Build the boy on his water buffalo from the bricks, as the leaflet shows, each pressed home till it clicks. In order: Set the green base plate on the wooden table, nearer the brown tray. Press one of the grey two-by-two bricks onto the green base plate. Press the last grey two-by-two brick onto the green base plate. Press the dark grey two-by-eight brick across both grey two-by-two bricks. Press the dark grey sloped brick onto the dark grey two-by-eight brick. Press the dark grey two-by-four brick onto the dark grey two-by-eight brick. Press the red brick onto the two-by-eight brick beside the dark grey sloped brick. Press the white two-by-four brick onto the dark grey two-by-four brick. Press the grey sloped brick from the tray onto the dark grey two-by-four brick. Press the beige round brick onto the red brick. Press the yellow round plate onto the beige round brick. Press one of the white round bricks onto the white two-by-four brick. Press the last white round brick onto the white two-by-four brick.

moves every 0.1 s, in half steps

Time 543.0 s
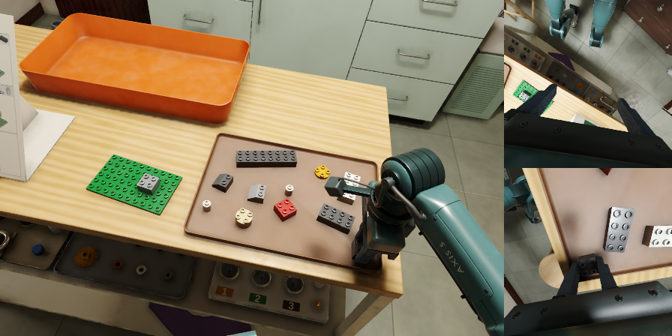C551 R559643321500600501518499598031e584597250 L408596302500600499402500481110e340554273

hold
hold
hold
R500490500
R500476500
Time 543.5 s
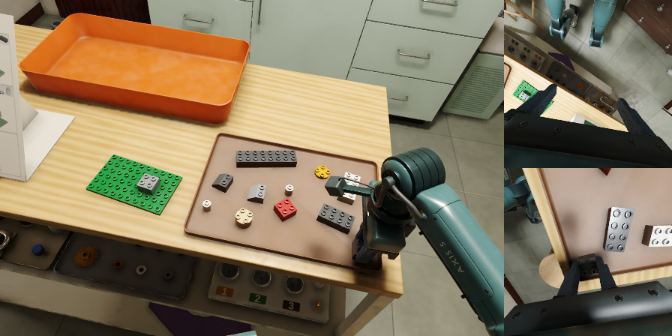C551 R560642321500600501518499598030e584597250 L408596302500600499402500481110e340554273

R494458503
R482446506
R453448516500502500500
R426460525500504500500
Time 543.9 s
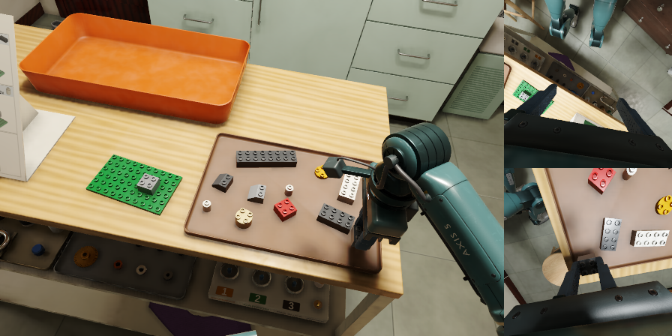C551 R554632323500600501519499598030e584594256 L408596302500600499402500481110e340553273

R410480528
R402494531500504500500
R402500531
R402500531500504502500e469446581
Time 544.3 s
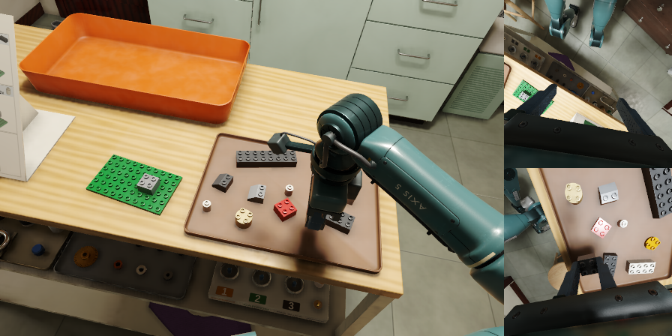C551 R536629329501600501521499598030e581583272 L408596302500600499402500481110e340553273

R401500533500504502500e461440582
R403498533500504502500
R403500533500504502500
R403500533500504502500
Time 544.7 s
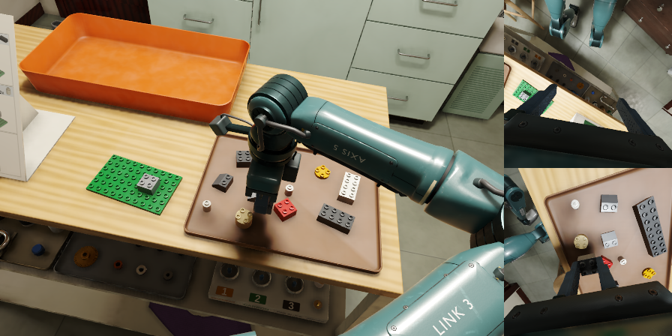C551 R512629337501600500525500597030e570571291 L408596302500600499402500481110e340554273

R403500533502504502500
R403500533502504500500
R403498533e421470563
R403498533500504502500e419474556
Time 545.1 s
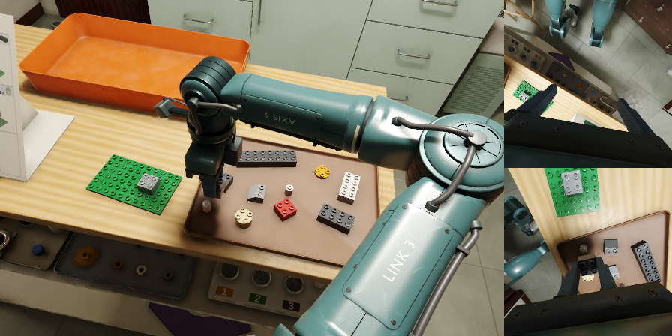C551 R490629345501600501527499596030e554564307 L408596302500600499402500481110e340554273

R405500533
R403500533502504500500
R401498533502504500500
R403498533
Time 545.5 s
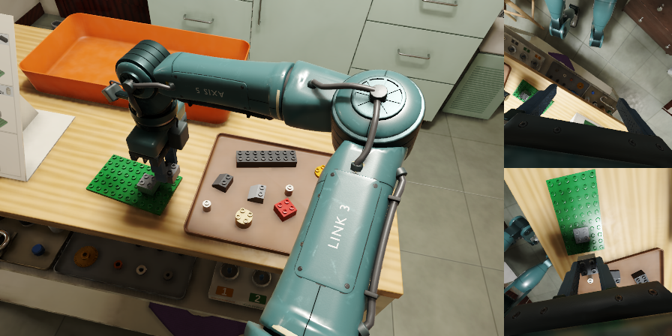C551 R468628352501600501530499595030e534562317 L407596302500600499402500481110e340554273

R403500533502504502500
R403500533502504502500
R403504533502504502500
R411514532e401514511
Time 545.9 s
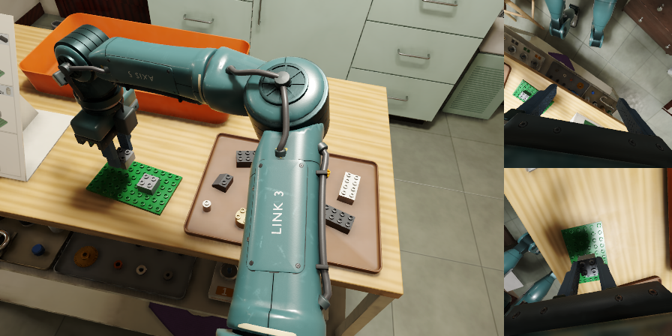C551 R446629359500600501533499594030e512564323 L407596302500600499402500481110e340554273

R432530524
R457544516502502500500
R481542510
R494528505
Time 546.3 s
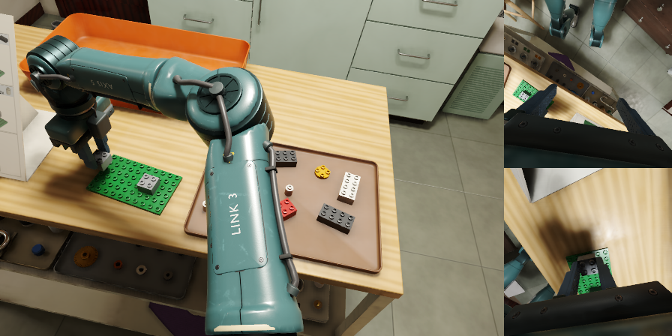C551 R435637363500600502534498594030e499569324 L407596302500600499402500481110e340554273

hold
R502504500
hold
hold
hold
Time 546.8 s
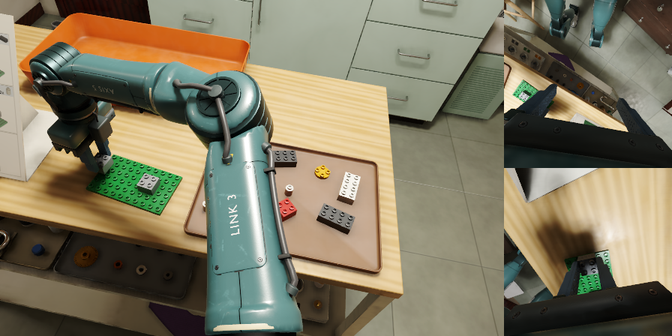C551 R435639363500600502534498594030e499570324 L408596302500600499402500481110e340554273

R504504498498500500500
R506510495
R506512495498500500500
R506510497
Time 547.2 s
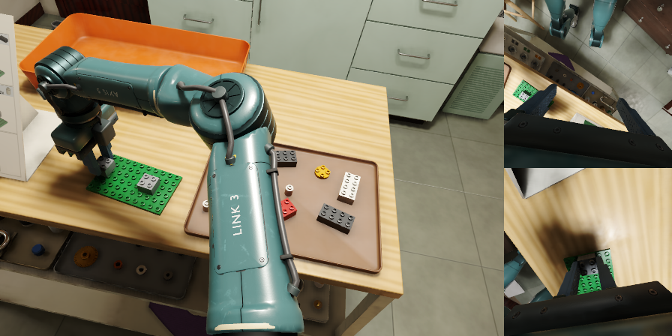C551 R436640362500600501534499594030e500571325 L408596302500600499402500481110e340554273

R504506498
R504506498
R502506498
R502506500
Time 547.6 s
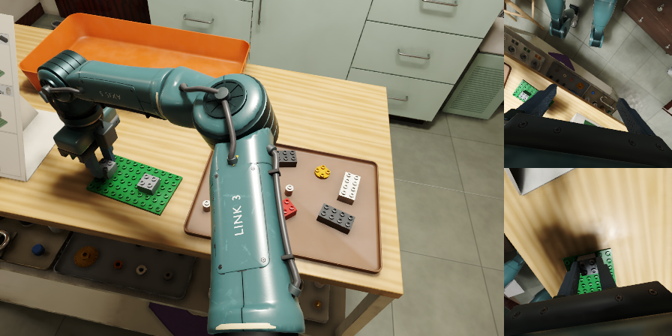C551 R437641362500600501534499594030e501571325 L408596302500600499402500481110e340554273

R502508500
R500514500
R500522500
R500524500
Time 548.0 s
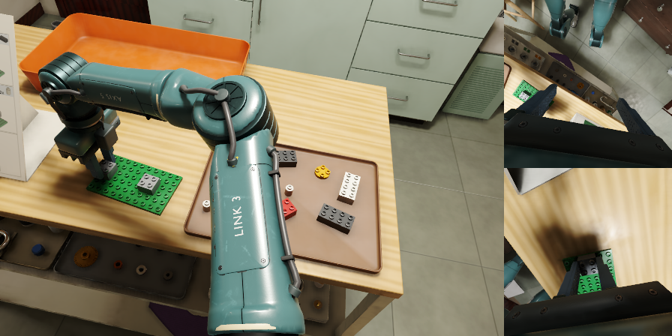C551 R437642362500600501534499594030e501572325 L408596302500600500402500481110e340553273

R500522500
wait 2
R500512500
R500502500500500500512
R500500500
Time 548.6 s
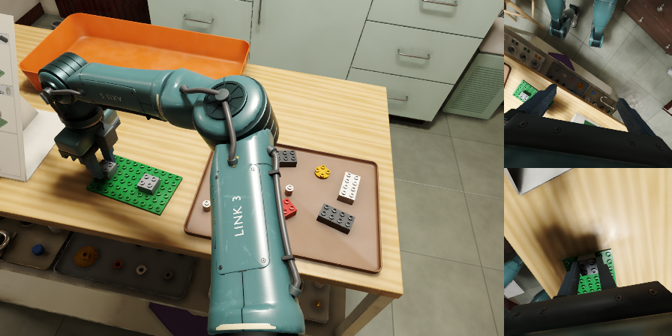C551 R437642362500600501534499594031e501572325 L407596302500600499402500481110e340554273

R500498500
hold
hold
hold
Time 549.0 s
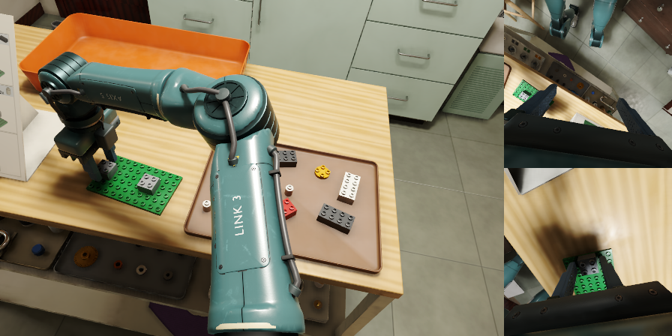C551 R437642362500600501534499594042e501572325 L407596302500600499402500481110e340554273

R502490500
R504478502
R518462502500498500500
R537452505500494500500
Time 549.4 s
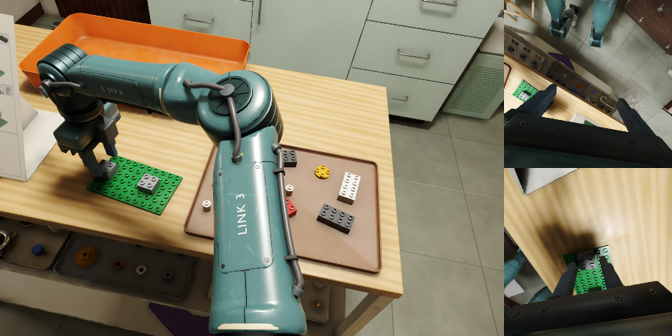C551 R438637362500600501534499594042e503569325 L407596302500600499402500481110e340554273

R565460510500490500500
R590478514498488500503
R602490515498486500500
R606494514500486498500
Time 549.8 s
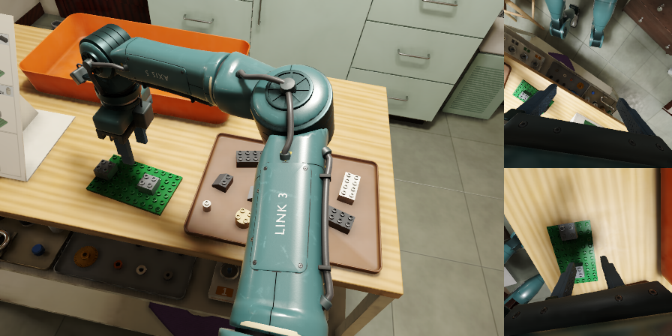C551 R453631364499600501527500596045e519566323 L408596302500600499402500481110e340554273

R606496514500486498500e577496481
R604496515498486500500e570498479
R604496515498484500500e570502475
R604496517500484500500
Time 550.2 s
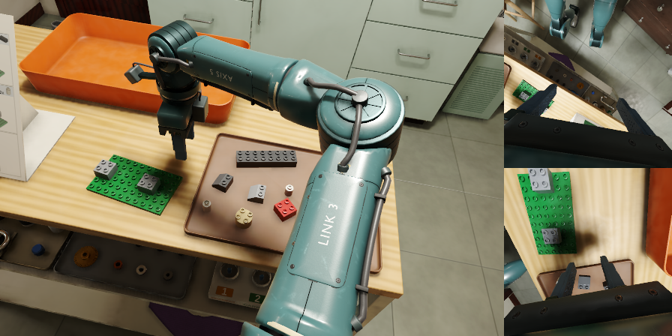C551 R477630367499600500516500599045e536566318 L407596302500600499402500481110e340554273

R604496517500486498500
R604496517500486498500
R604498517500486500500
R600500515500486500500
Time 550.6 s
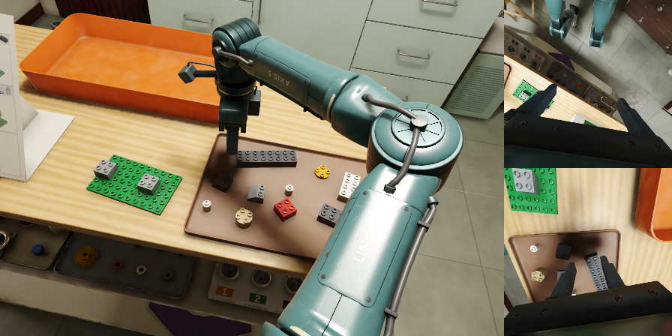C551 R503629372499600500503500600045e549569312 L407596302500600499402500481110e340554273

R585512512500488498500
R565524510500490498500
R537526507500494500500
R514522503500496500500
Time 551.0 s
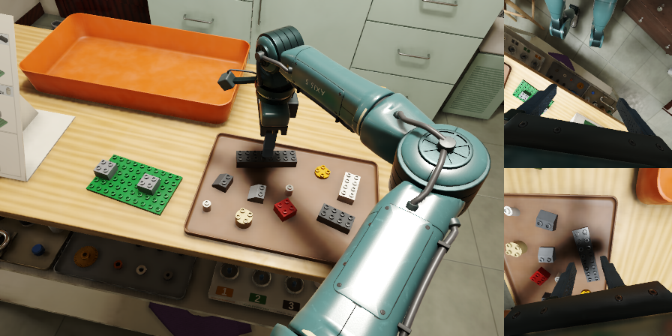C551 R517633374500600500496500600045e555572308 L408596302500600499402500481110e340554273

R502514500
hold
hold
hold
hold
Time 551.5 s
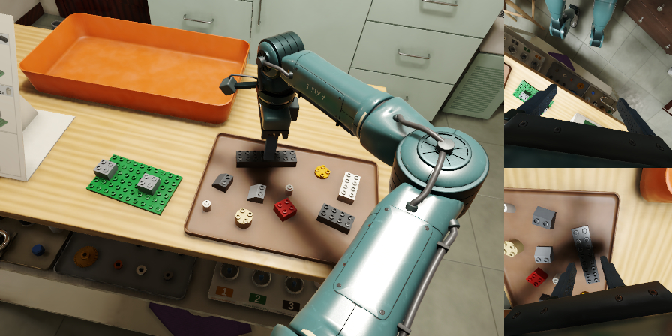C551 R518635374500600500494500600045e555573308 L408596302500600499402500481110e340554273

R500504500e498494500
R500508498
R500518498
R500528498
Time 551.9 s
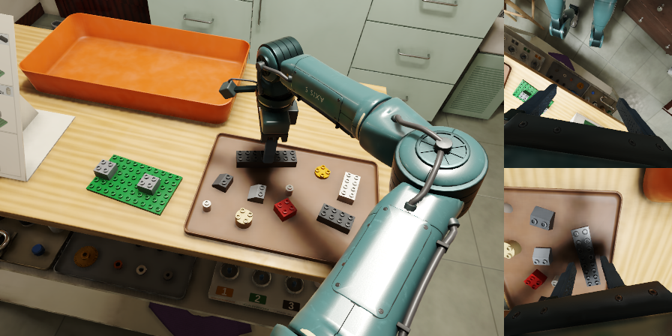C551 R518638373500600500494500600045e555573308 L407596302500600499402500481110e340554273

R500530498
R500528498
R500522500
R500512500
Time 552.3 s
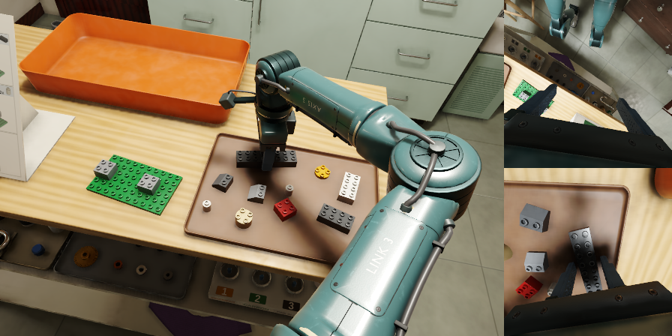C551 R518643373500600500494500600045e555575309 L408596302500600499402500481110e340554273

R500504500
R502502500
R502500500500500500460
R500500500500500500460
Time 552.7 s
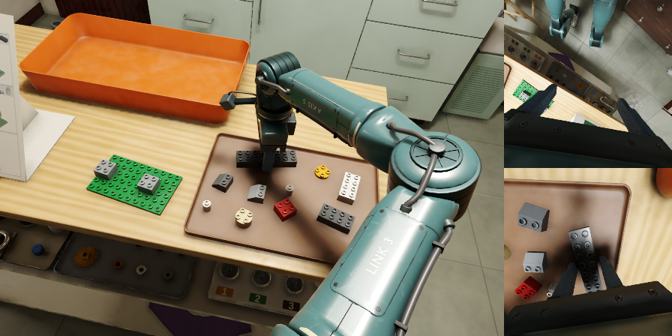C551 R518644373500600500494500600037e555575309 L408596302500600499402500481110e340554273

R500500500500500500460
R500500500500500500467
hold
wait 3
R500492500
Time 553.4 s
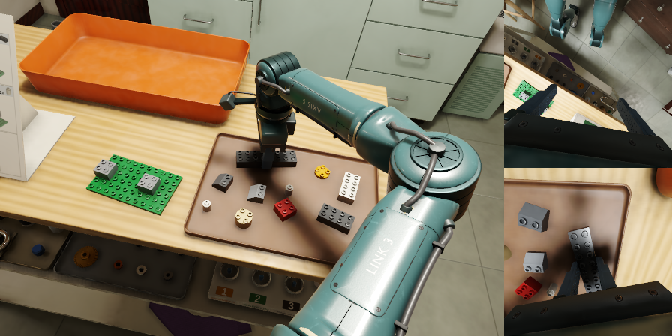C551 R518644373500600500494500600030e555575309 L408596302500600499402500481110e340554273

R498480500
R494460499500502500500
R484446497500504500500
R457446492500508500500
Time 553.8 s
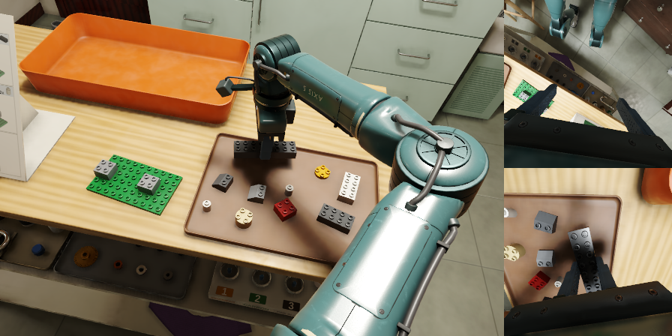C551 R515634373500600500497500600030e555572308 L408596302500600499402500481110e340554273

R428456486500514500500
R412474482500516500500e464474519
R406490479500516500500
R404498479500516500500
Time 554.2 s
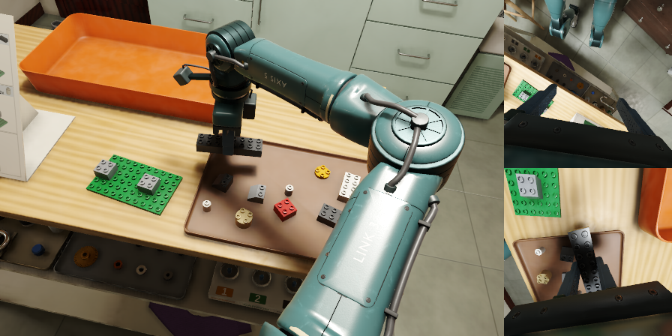C551 R498630369500600500507500600030e547567312 L407596302500600499402500481110e340554273

R402498479500516502500
R402498479500516502500
R402500479500516500500
R402500481500516500500e434486522
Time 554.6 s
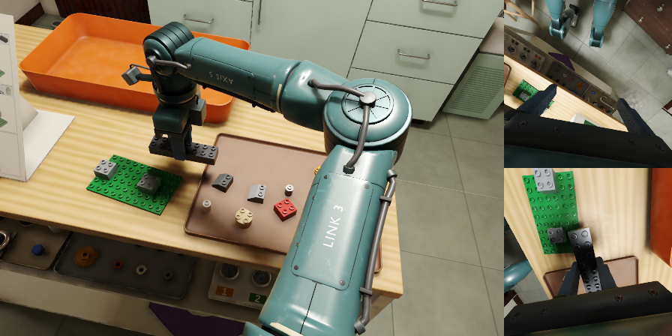C551 R473629364500600500521500598030e535566318 L408596302500600499402500481110e340554273

R402498481500516502500
R404498481500516502500
R410504480500514502500
R424514485500510502500
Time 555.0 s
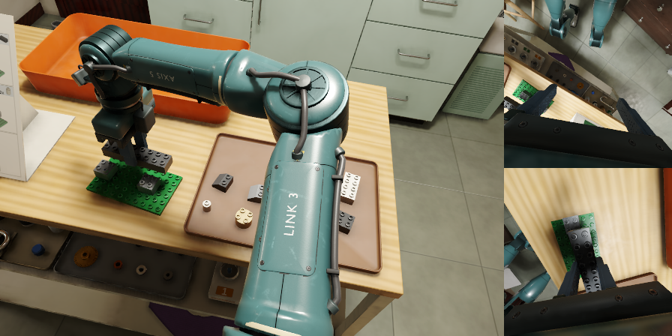C551 R453630360499600500532500595030e520564322 L407596302500600499402500481110e340554273

R443524489500508500500
R469526493
R488522497
R498512500
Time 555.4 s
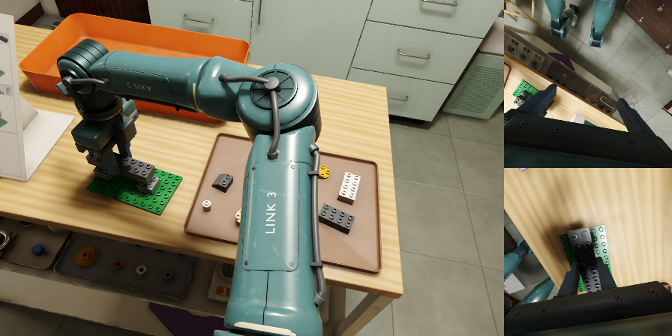C551 R447635358499600500534500594030e513567324 L408596302500600499402500481110e340554273

hold
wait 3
R502502500
R504506498
R506508497
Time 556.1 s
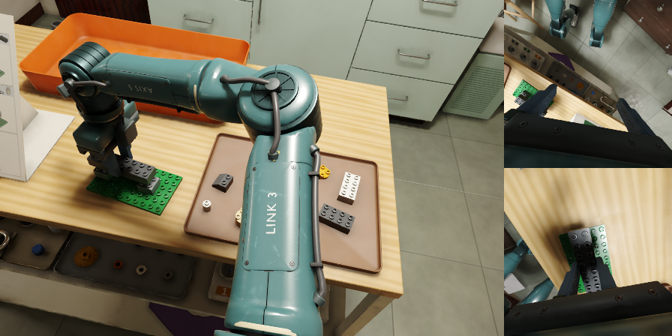C551 R447636358499600501534500594030e513567324 L407596302500600499402500481110e340554273

R506508497
R504506498
R502506498
R502504498
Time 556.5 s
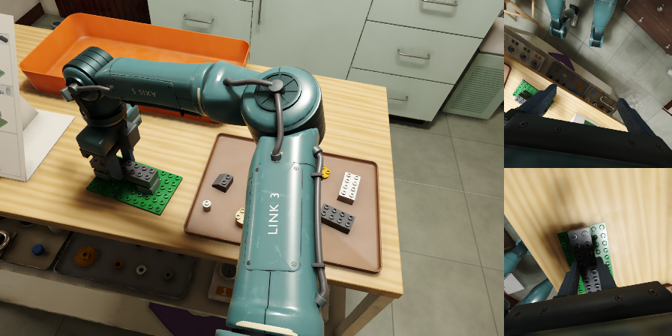C551 R448637358499600500534500594030e514568324 L407596302500600499402500481110e340554273

R502504498
R502510500
R500514500
R500522500
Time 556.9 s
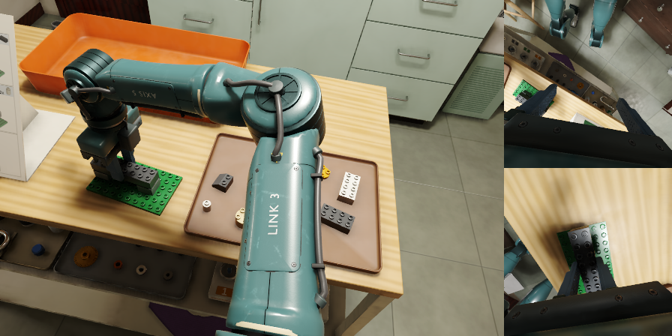C551 R448638358500600501534500594030e514568324 L407596302500600500402500481110e340554273

R500532500
hold
R502528500
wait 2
R500514500
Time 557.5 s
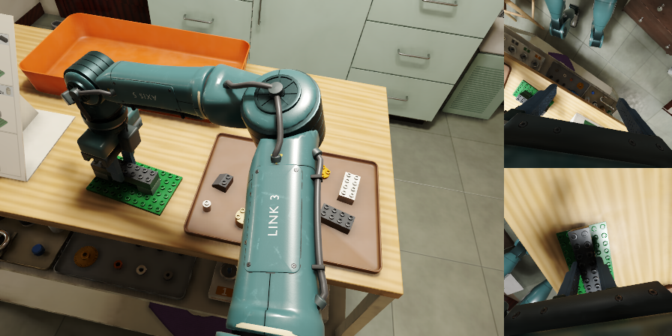C551 R448638358499600501534499594030e514568324 L408596302500600500402500481110e340554273

R500502502500500500512
R500500500
hold
R500498500
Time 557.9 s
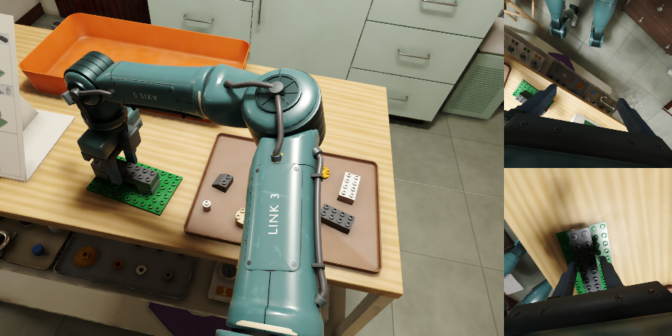C551 R448638358499600501534499594042e514568324 L407596302500600499402500481110e340554273

hold
hold
hold
R500490500
R504476500e502482496
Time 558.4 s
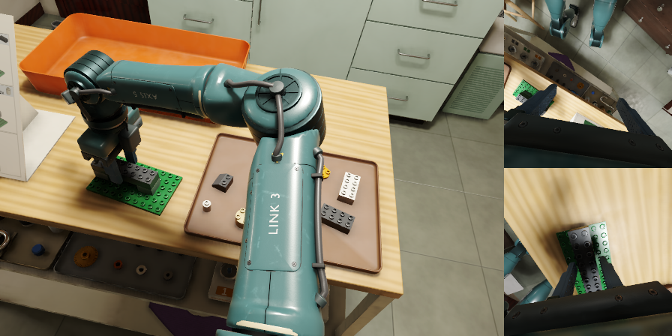C551 R448638358499600501534499594042e514568324 L408596302500600499402500481110e340554273

R516458501500502500500
R536450499
R566462498500504500500
R592480498500508500503
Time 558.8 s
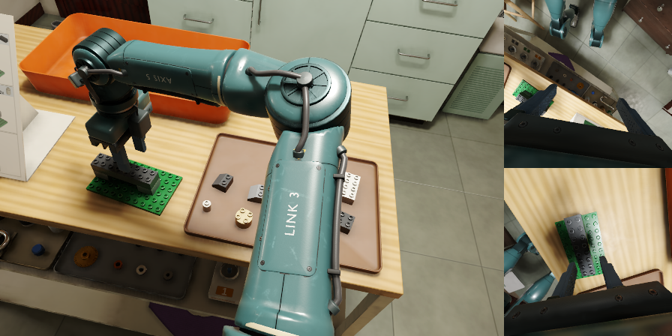C551 R456628357499600501536499593042e522563321 L407596302500600499402500481110e340554273

R606496498498508500500
R608502500498508498500
R606506498498508498500e579504465
R604508496500508498500e575504461
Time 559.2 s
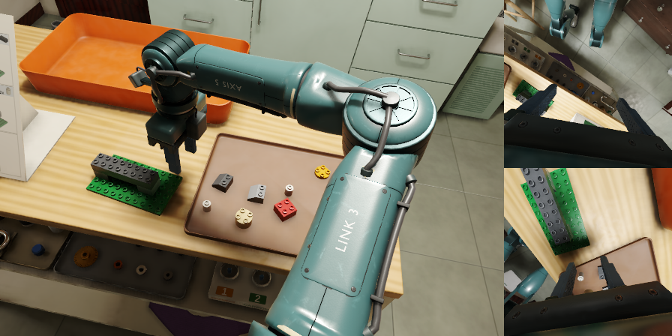C551 R480628357500600500542500591045e542563314 L407596302500600499402500481110e340554273

R588518498500506500500
R566528500498506500500
R538530501
R514526501500502498500
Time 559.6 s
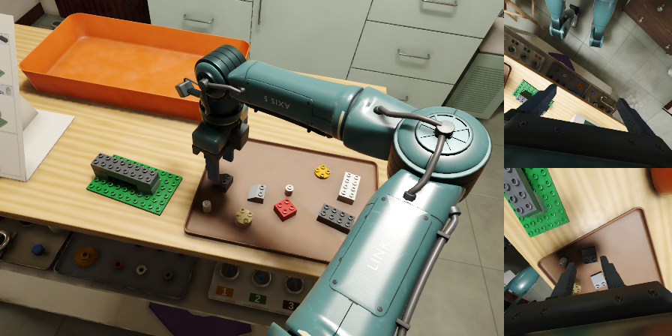C551 R495633357499600500546500589045e552567309 L408596302500600499402500481110e340554273

R502514500
hold
R500500500
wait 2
R500504500
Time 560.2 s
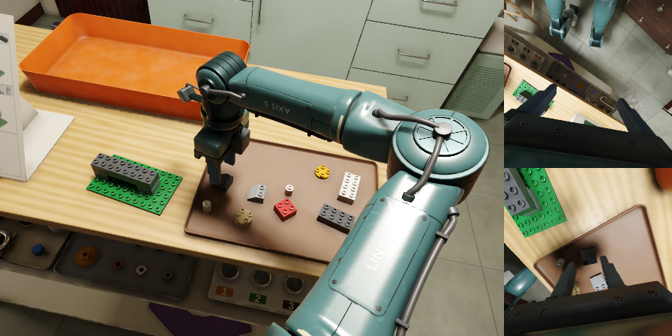C551 R496635357500600500546500589045e552567309 L408596302500600499402500481110e340554273

R500510500
R502518502
R502526502
R500530502
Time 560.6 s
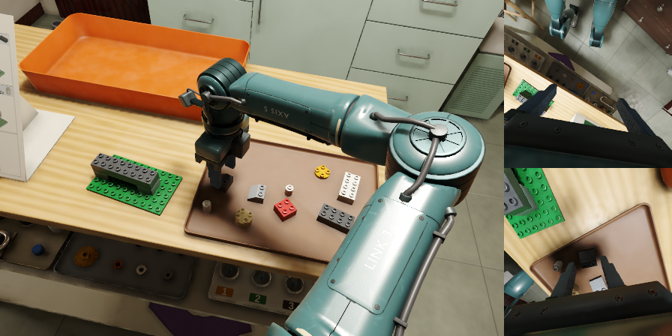C551 R496639357500600500546500589045e552569310 L408596302500600499402500481110e340554273

R500528500
R500520500
R500512500
R500506500
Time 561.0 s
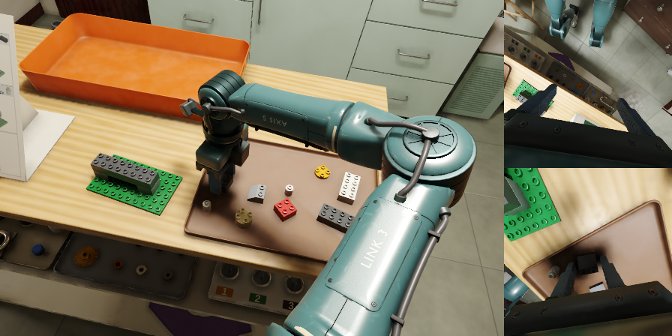C551 R496644357500600500546500589045e552571310 L408596302500600499402500481110e340554273

R500502500
hold
R500500500500502500460
R500500500500502500460
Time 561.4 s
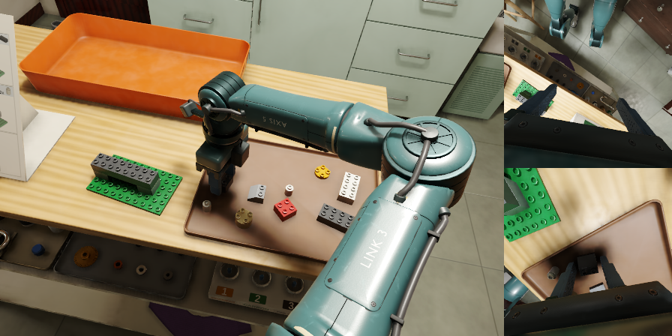C551 R496644357500600500547500588043e552571310 L408596302500600499402500481110e340554273

R500500500500500500460
R500500500500500500466
hold
hold
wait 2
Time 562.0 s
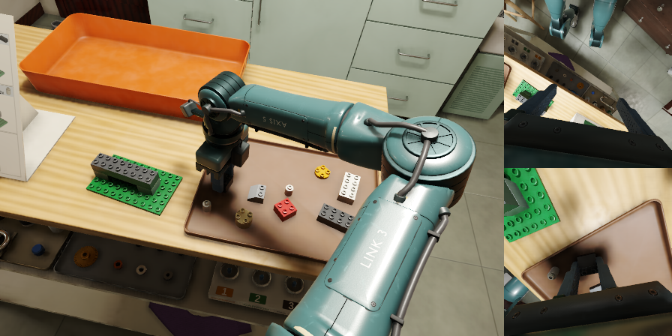C551 R496644357500600500547500588030e552571310 L408596302500600499402500481110e340554273

R500490500
R498478500
R494460501
R486448501500498500500e490472499
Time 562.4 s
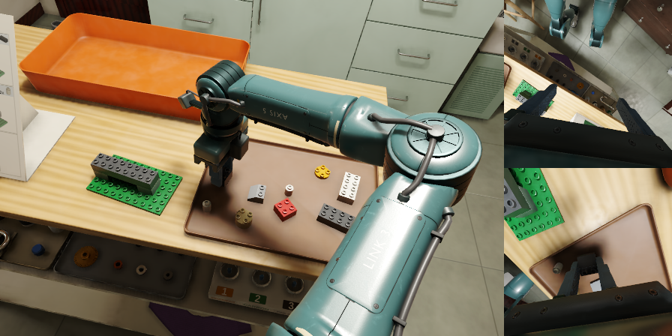C551 R495639357500600500547500588030e552569310 L408596302500600499402500481110e340554273

R460444504500496500500
R434450508500494500500
R414466508500494498500
R404482509500494500500
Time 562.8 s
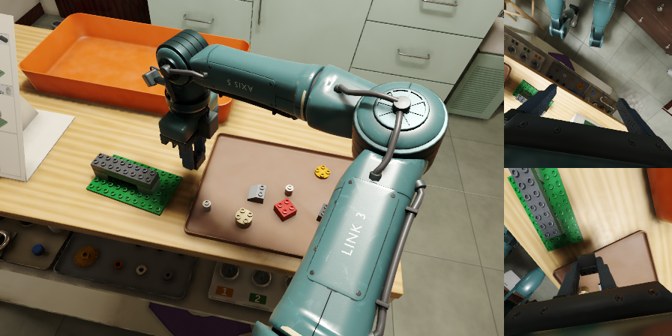C551 R479628359501600500543500590030e542563314 L408596302500600499402500481110e340554273

R402490509500494500500
R402490509500494500500
R402490509500494502500
R402492509500494502500e413496518
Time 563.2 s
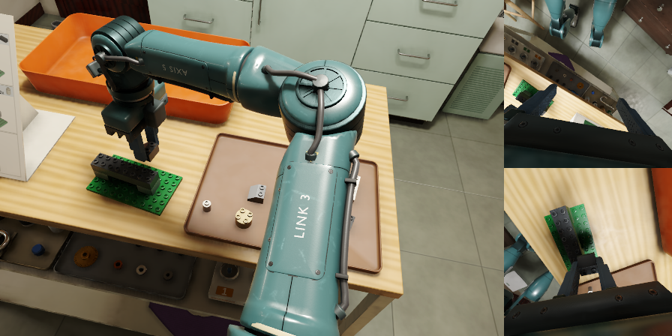C551 R458626361500600499539501592030e523563321 L408596302500600499402500481110e340554273

R402492509502494500500
R406494509502494500500
R422508507500494502500
R442520505
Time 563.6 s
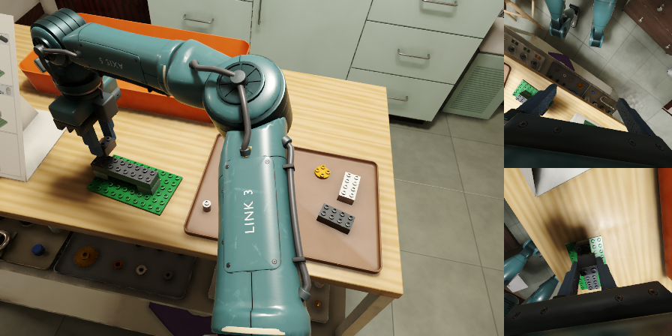C551 R440626362500600499535500594030e504564323 L407596302500600499402500481110e340554273

R468524503
R488520501
R498512500
hold
